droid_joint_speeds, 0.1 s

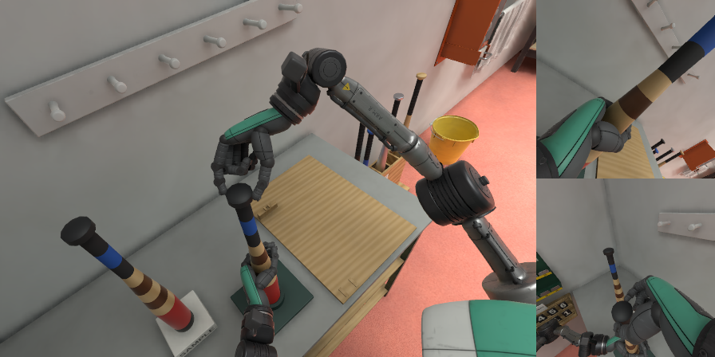R joints 134 10 -61 42 -64 87 -149, 541 59 493, -39 55 -74, 82 57 -1, 26, tips 15 20 124, 15 77 125, 6 44 74, -10 40 66, -22 39 60. L joints 54 51 -40 129 32 -33 120, 544 15 220, 21 -97 -11, -98 -21 -1, 0, tips 18 -52 118, 22 -61 122, 5 -41 108, -12 -88 122, -39 -108 100. Torso joints 142. Base. Camera 265 175 839, 57 -35 -75, -63 -77 -11

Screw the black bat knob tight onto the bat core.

[0.05, 0.56, -0.28, 1.19, -0.42, -0.54, 1.34, 0.76, 0.000, 0.012, 0.000, 0.000, 0.000, 0.000, 0.000, 0.000, 0.000, 0.000, 0.000, 0.000, 0.000, 0.000, 0.000, 0.00, -0.01, 0.00, 0.00, -0.01, -0.01, 0.00, 1.00, 0.000, 0.000, 0.000, 0.000, 0.000, 0.000, 0.000, 0.000, 0.000, 0.000, 0.000, 0.000, 0.000, 0.000, 0.000, 0.000, 0.000, 0.000, 0.00]
